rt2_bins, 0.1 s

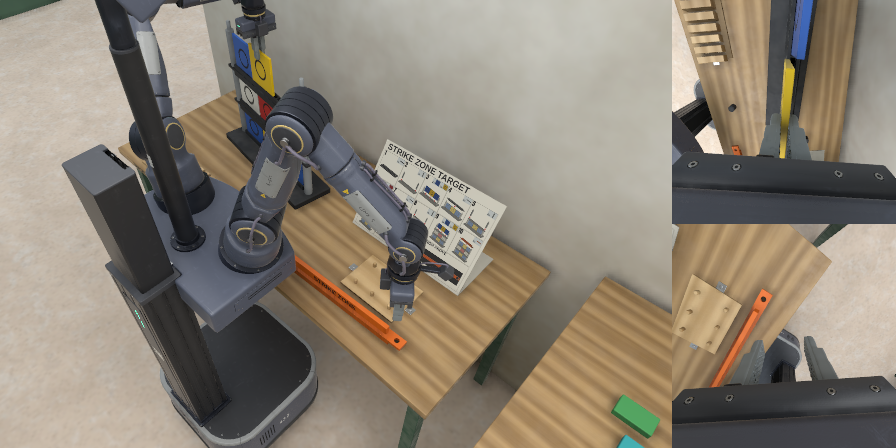R 171 -527 270, 0 1 -100, -78 -62 0, 46. L 498 299 444, -1 0 -100, 98 -18 0, 7. Base. Camera -383 -868 1227, 49 47 -73, 69 -73 -1

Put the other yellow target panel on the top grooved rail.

0 128 128 128 128 128 128 148 130 127 128 128 128 128 254 128 128 128
